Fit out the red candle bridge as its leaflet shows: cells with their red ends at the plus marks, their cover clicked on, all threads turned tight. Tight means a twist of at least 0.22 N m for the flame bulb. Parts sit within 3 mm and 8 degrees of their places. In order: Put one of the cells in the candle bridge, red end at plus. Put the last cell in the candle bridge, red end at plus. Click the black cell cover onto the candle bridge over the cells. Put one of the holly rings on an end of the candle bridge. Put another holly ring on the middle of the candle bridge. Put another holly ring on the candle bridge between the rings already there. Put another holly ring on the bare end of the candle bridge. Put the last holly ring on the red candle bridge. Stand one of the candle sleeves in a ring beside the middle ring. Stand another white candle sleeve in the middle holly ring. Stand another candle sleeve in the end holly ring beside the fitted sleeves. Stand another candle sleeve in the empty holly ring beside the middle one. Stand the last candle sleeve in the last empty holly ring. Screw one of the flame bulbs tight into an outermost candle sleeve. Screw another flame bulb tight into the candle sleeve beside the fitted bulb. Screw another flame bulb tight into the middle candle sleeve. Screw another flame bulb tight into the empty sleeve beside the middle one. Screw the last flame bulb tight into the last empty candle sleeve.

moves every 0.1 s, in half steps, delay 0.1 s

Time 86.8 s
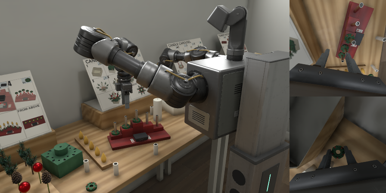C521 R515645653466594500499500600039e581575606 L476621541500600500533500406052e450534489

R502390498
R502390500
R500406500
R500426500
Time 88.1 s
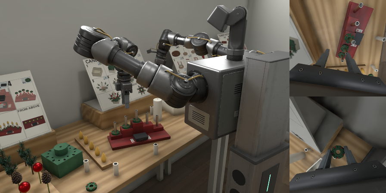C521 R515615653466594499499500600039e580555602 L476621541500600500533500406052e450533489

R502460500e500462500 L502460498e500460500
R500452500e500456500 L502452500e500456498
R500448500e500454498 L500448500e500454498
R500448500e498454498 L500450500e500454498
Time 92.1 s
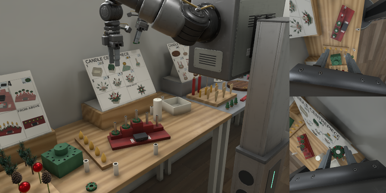C521 R483557633467594493479500598039e560497597 L467563516500600500551500414052e451475464

B500500541
R507500507500500502500 B500500522
L503498507
R505500507
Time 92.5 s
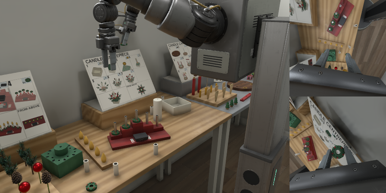C521 R469556621467594490469500595039e547497592 L465563503500600500559500419052e455475445

hold
hold
hold
hold
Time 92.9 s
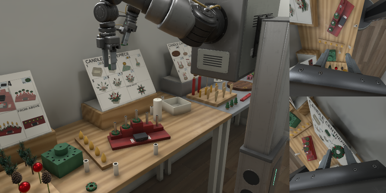C521 R470556622467594489469500595039e547497593 L465563504500600500559500419052e455475446

L500500500
hold
hold
hold
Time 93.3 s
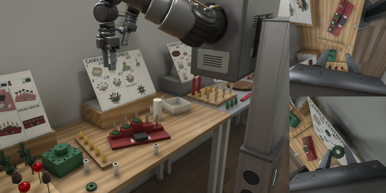C521 R470556622467594489469500595039e547497593 L465563504500600500559500419052e455475446

hold
R511518481e524490534 L494510485500484500510
R523534465e549488570 L490522472500466500500
R534544444e567500594 L484536457500448500500
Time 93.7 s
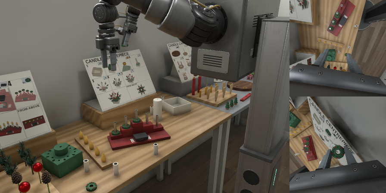C521 R471560619467594490470500595039e552495599 L464565501500600500567500426062e454476444

R544554432 L481544447500436500500
R547560422 L478548438500428500500
R548564416498498500500 L477552432500424502500
R549568414 L478554430500424502500
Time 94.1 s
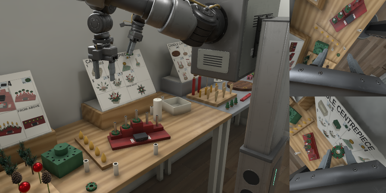C521 R479570606467594490470499595039e562499612 L460573491500600500591499459062e453483436

R548570416 L479556432500424500500e501544437
R550572416 L481560435500422500500e503544436
R550570418500498500500 L483562435500422500500e507548438
R550570418 L483564433500422502500e509552439
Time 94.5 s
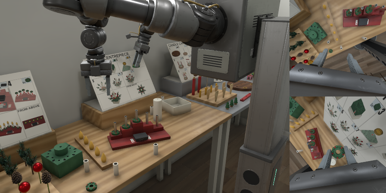C521 R488584589467594489469500595039e567509619 L456585478500600500599500512062e452492423

R550570418 L484568431500424502500e512552441
R551570414498498498500 L486574431500424502500e515562439
R548568416 L487576434500424500500e518568442
R548568418 L487582432500422500500e523568441
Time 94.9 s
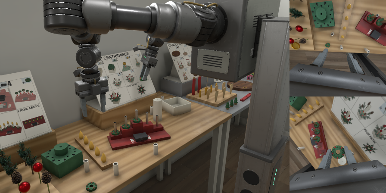C521 R499600571468594489468500595039e566522618 L452601463500600500574500567062e455507408

R548568418 L489588432500424500500e523562449
R550568418 L491596434500428502500
R550570416500498500500 L493602438500432502500e523550465
R545570426 L493604447500440502500e515548478
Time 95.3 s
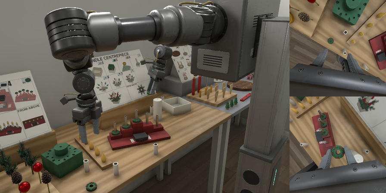C521 R509613554467594489468500595039e562534612 L450620450500600500532500595062e460518399

R542572433 L495610453500448502500e505542497
R529558456 L495612465502460502500
R515540478 L498614473502470500500
R505520495 L500602486502482500500
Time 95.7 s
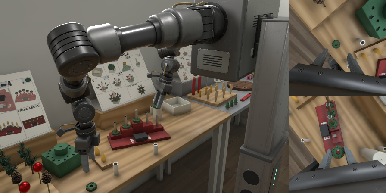C521 R515625544468594489467500594039e560543607 L449640442500600499504501600062e460525400

L501582496
R500502502 L500550500
L502522500
hold
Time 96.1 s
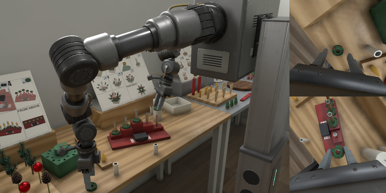C521 R515626544468594489467500594039e561545607 L449654440500600500498500600062e457533406

L502498500500500500500
hold
hold
R500516502
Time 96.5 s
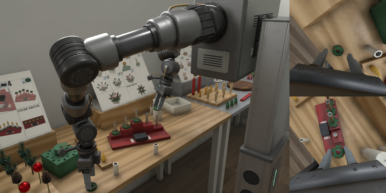C521 R515626544468594489467500594039e561545607 L449654440500600500498500600062e458533406

R498530502
R500538500
R500534500
R500528500
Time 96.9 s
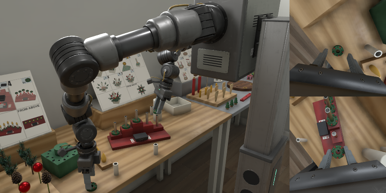C521 R514633544468594489467500594039e562550606 L449654440500600500498500600062e457533406

R500526500
R500540500
R502558500
R502566500
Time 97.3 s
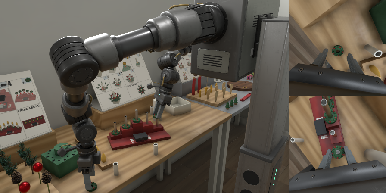C521 R514639544468594489467500594039e564553605 L449654440500600500498500600062e457533406

R500562500e512534490
R500542500
R500522500500500500513
hold
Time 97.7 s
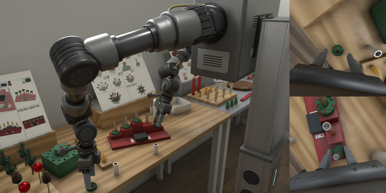C521 R514650544468594489467500594039e566560603 L449654440500600500499500600062e458533406

hold
hold
hold
hold
R500480500 L502518500
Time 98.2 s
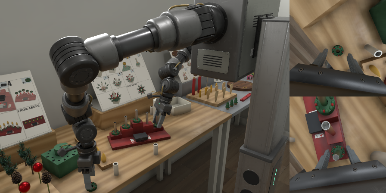C521 R514650544468594488467500594052e566561603 L449654440500600500498500600062e458533406

R502456500 L502536500
R500426502 L502536500
R499408508500502498490 L500524502500500500460
R496406528499514494500e482430524 L500510502500500500460
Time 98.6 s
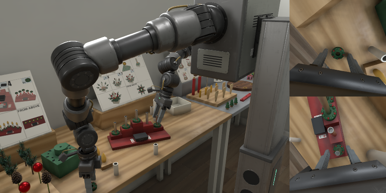C521 R514640544468594488467500594052e565557605 L449660440500600500498500600062e457537409

R497420550495524489500e492430529 L502502500500500500460
R493436576494536483500 L500498500500500500460
R493448592493546479500 L500498500500500500460
R492458600493550479500
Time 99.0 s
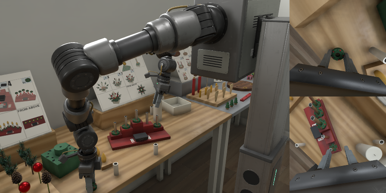C521 R513624558475596491490506599042e564541612 L449661441500600500499500600039e457538409

R492466600495550479500
R492472602497552479500e505450519
R490478600499552480500e498444512
R490492602501552480500e497460506
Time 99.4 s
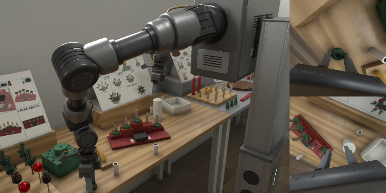C521 R512618578486599495527508596042e566532617 L449661441500600500499500600039e457537409

R492512598501550482500
R494544588502546484500
R493572576504538486500
R494594554503526490500
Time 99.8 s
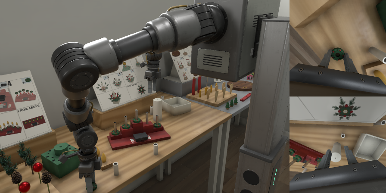C521 R510625596497600499556503583042e565534615 L449661441500600500499500600039e457537409

R497604532503516494500
R500594514502508498500
R499574504
R500542500
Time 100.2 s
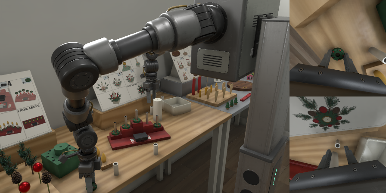C521 R510642601500600499563500578042e563543610 L449661441500600500499500600039e457537409

hold
hold
R500500500
hold
hold
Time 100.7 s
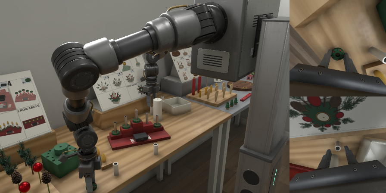C521 R510645601500600500562500578042e563547608 L449661441500600500499500600039e457537410

L500480500
L502458502
L501438518500498502500
L505430537500496500500
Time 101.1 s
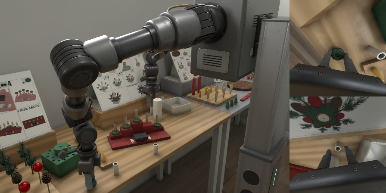C521 R510645601500600500562500578042e563547608 L449656441500600500498500600039e457535407

L507432568500494500500
L511442590500494500500
L515452609500492500500
L521460610498492498500
